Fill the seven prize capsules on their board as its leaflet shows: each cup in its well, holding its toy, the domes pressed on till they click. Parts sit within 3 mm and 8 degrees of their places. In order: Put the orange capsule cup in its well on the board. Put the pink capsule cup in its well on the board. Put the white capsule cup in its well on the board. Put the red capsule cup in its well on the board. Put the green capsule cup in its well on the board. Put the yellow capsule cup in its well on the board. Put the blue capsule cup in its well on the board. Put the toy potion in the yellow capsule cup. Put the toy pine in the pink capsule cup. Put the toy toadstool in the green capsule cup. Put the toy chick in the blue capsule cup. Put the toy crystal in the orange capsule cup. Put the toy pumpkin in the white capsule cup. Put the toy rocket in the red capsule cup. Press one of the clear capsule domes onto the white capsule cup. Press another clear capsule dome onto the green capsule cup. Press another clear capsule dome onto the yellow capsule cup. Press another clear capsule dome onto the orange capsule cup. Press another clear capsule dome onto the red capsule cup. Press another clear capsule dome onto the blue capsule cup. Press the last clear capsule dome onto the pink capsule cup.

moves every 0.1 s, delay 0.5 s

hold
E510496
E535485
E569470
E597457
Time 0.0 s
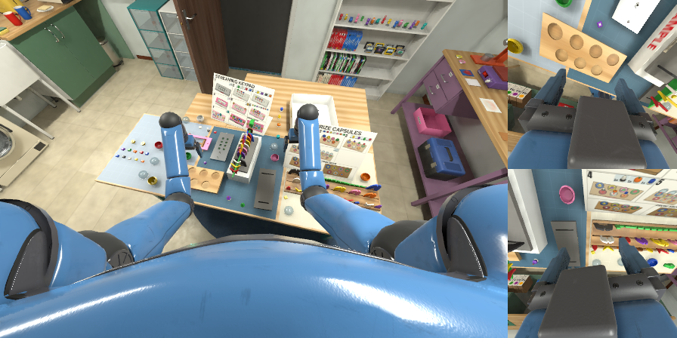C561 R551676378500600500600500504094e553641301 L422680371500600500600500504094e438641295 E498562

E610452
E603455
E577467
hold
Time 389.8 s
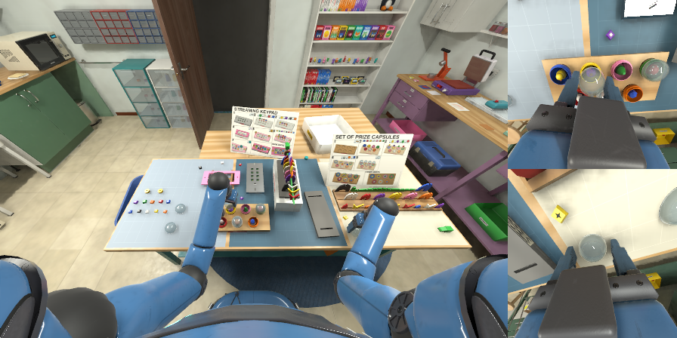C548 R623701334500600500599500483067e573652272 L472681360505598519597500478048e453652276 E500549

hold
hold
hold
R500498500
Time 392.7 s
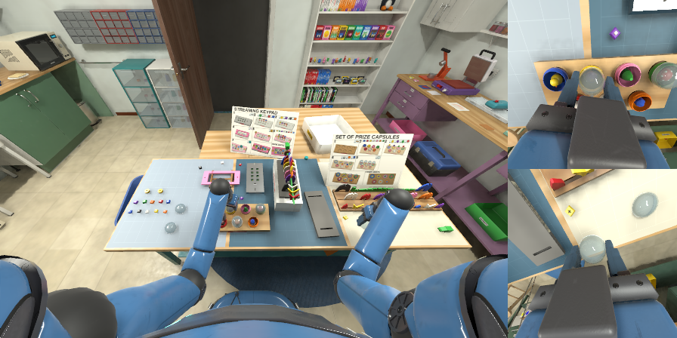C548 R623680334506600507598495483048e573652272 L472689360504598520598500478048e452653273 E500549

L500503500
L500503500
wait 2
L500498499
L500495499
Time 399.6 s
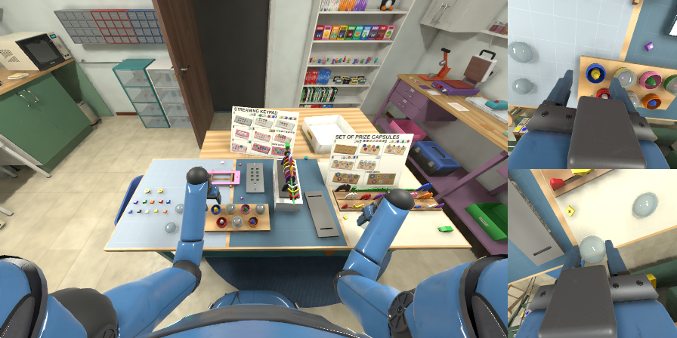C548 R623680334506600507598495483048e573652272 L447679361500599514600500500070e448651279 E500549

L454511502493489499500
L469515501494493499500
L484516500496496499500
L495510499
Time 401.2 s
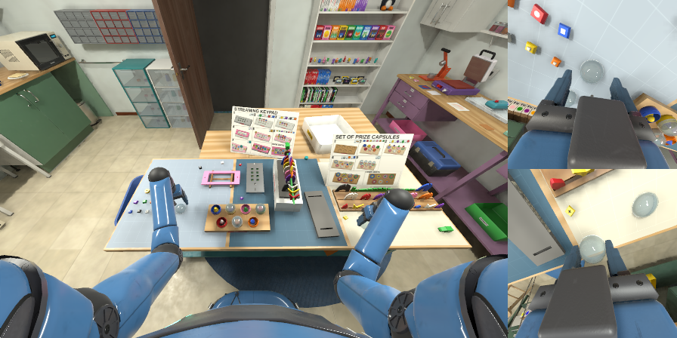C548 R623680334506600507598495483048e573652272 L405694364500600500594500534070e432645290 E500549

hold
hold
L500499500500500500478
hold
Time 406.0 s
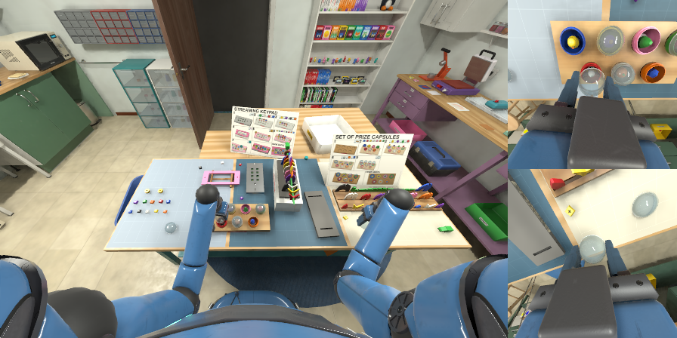C548 R623680334506600507598495483048e573652272 L463683344502599512599500483047e450655264 E500549

hold
L500500500
L500501499499500500500
L500503499
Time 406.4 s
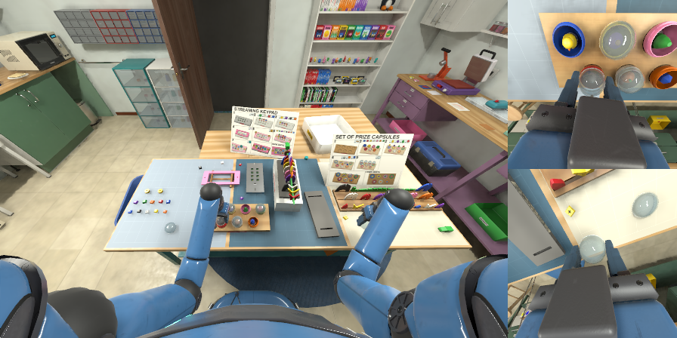C548 R623680334506600507598495483048e573652272 L462690343501600501599499483047e450654267 E500549

L500503500
L500503500
L500502499
L500502499
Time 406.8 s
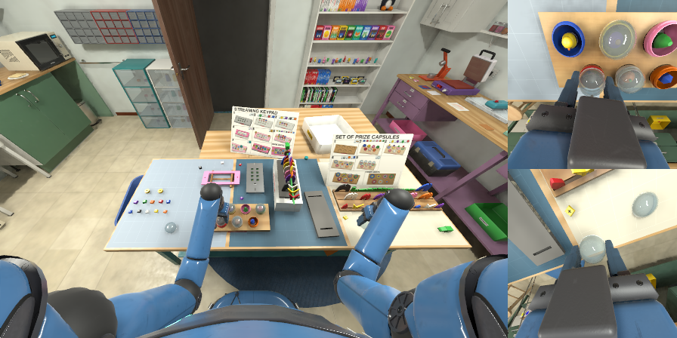C548 R623680334506600507598495483048e573652272 L463690343501600501599499483047e450654267 E500549

hold
hold
L500498500
L500495500501500500500
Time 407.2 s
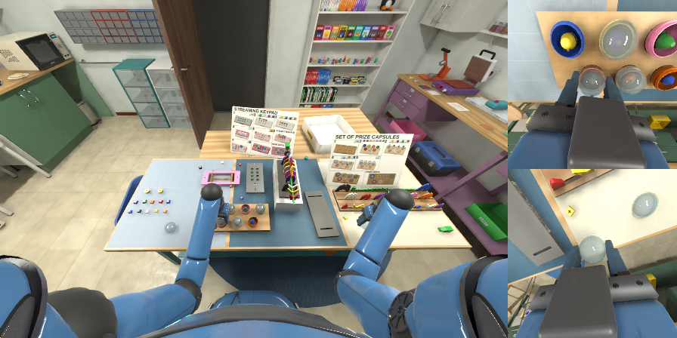C548 R623680334506600507598495483048e573652272 L463691343501600500599499483047e450654267 E500549

L500495500
hold
hold
hold
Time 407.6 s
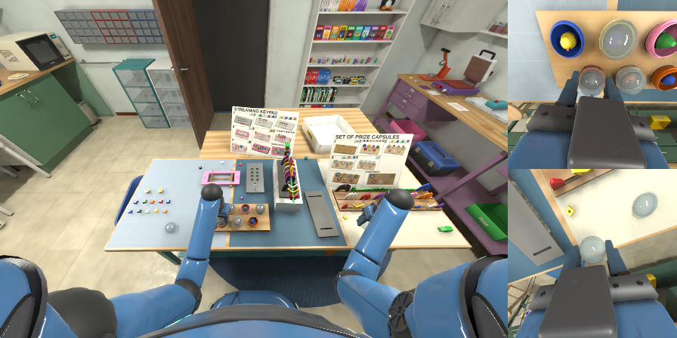C548 R623680334506600507598495483048e573652272 L463691343501600501599499483047e450654267 E500549

L500501500499500500500
L500502500
L500502500
L500502500
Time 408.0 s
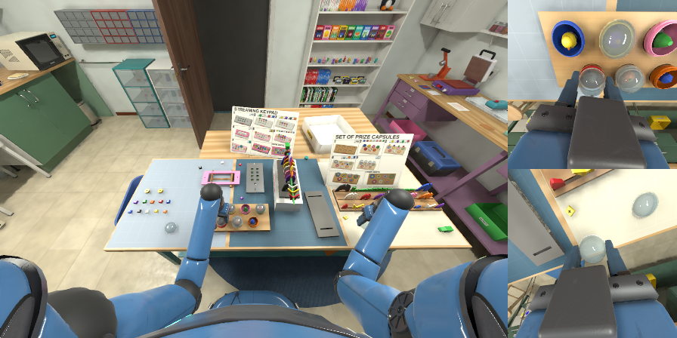C548 R623680334506600507598495483048e573652272 L463690343501600501599500483047e450654267 E500549

L500503499
L500503499
hold
hold
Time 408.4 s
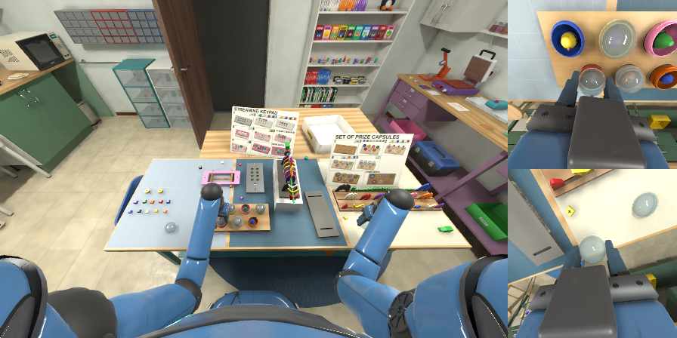C548 R623680334506600507598495483048e573652272 L463690343501600500599499483047e450654267 E500549

L500498500
L500495500
L499495500501500500500
hold
hold
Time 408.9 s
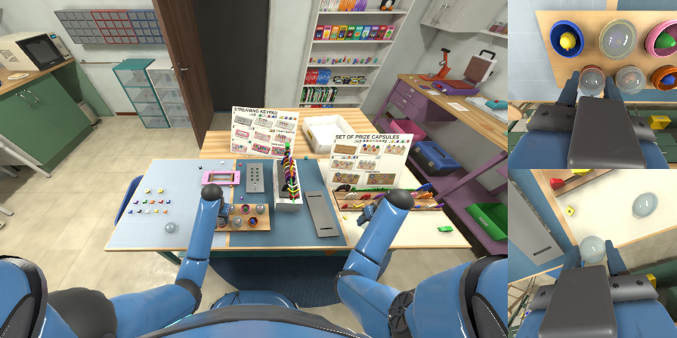C548 R623680334506600507598495483048e573652272 L463691343501600501599500483047e450654267 E500549

hold
L501501500499500500500
L501502500
L500502500
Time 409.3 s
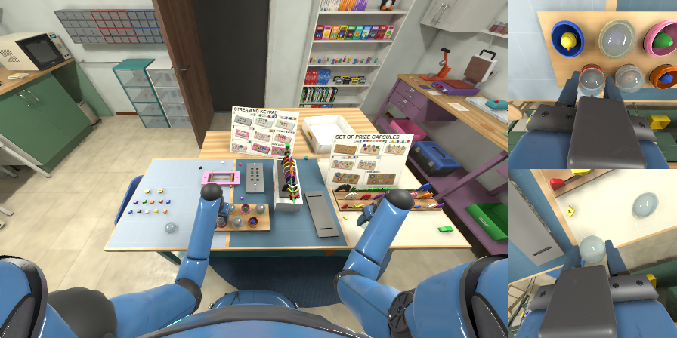C548 R623680334506600507598495483048e573652272 L463690343501600501599499483047e450654267 E500549

L500503500
L500503500
L500502499
L500502499
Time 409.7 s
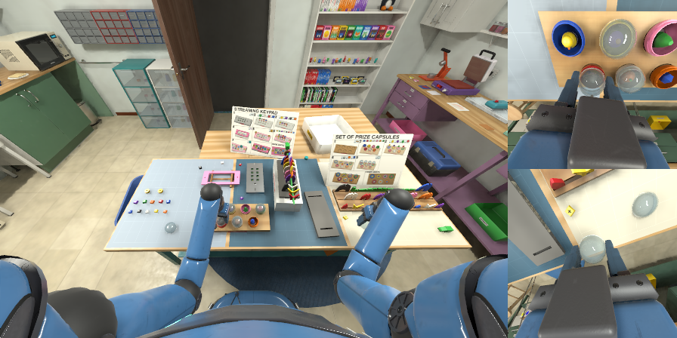C548 R623680334506600507598495483048e573652272 L463690343501600501599500483047e450654267 E500549

hold
hold
L500498500
L500495500
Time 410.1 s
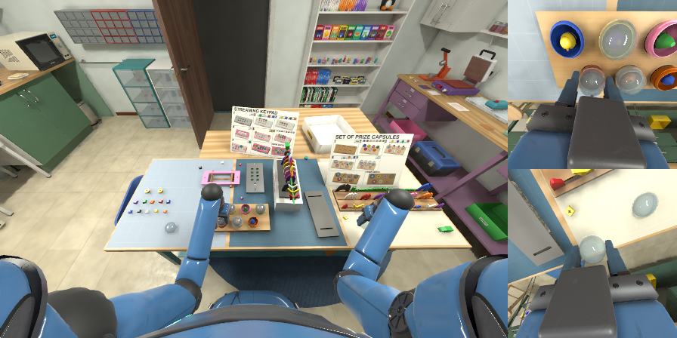C548 R623680334506600507598495483048e573652272 L463691343501600500599500483047e450654267 E500549

L500495500501500500500
hold
hold
hold
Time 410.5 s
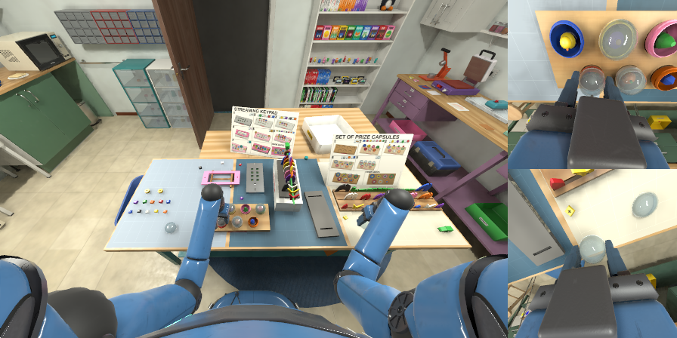C548 R623680334506600507598495483048e573652272 L463691343500600501599500483047e450654267 E500549

L500501500
L500502500499500500500
L500502499
L500502499
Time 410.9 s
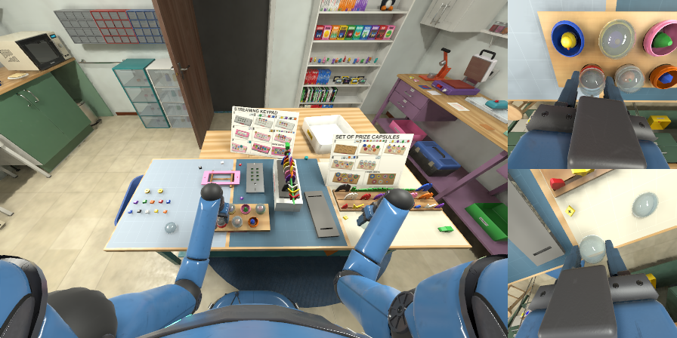C548 R623680334506600507598495483048e573652272 L463690343500600501599500483047e450654267 E500549

L500503500
L500503500
hold
hold
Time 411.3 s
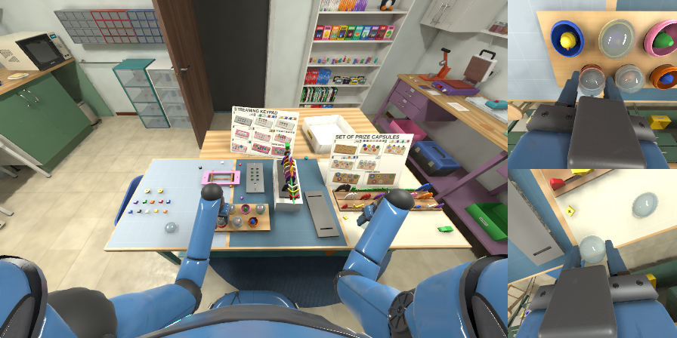C548 R623680334506600507598495483048e573652272 L463690343500600500599500483047e450654267 E500549

L499498499
L499495499501500500500
L500495499
hold
